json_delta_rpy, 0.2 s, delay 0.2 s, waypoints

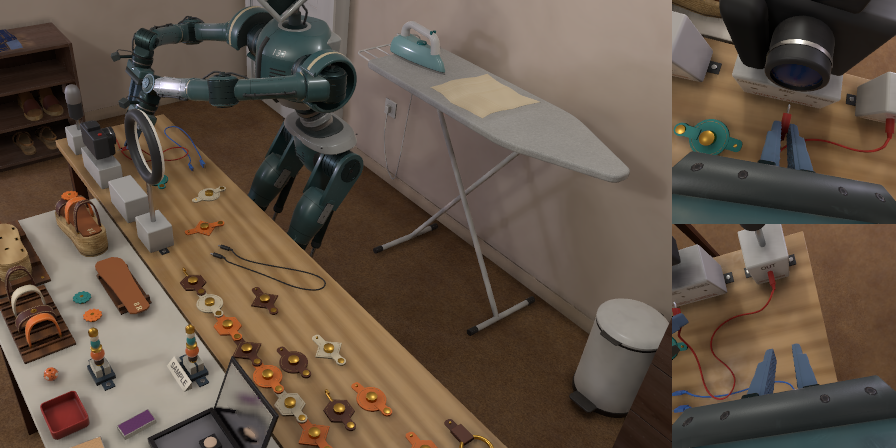R 439 -350 132, 32 -2 -95, -2 -100 1, 23. L 535 -163 78, 49 -1 -87, -1 -100 0, 10. Base. Camera 1174 1758 1211, -49 -64 -59, -81 58 5

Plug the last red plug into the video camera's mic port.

{"right": {"position": {"x": 0.5, "y": -0.1, "z": -0.7}, "rotation": {"roll": 0.1, "pitch": 0.3, "yaw": 0.2}}, "left": {"position": {"x": 2.6, "y": -4.3, "z": -26.2}, "rotation": {"roll": -0.2, "pitch": -0.2, "yaw": 0.0}, "grip": 0.00}, "base": {"forward": 0.0, "left": -0.4, "turn_left": 0.0}}
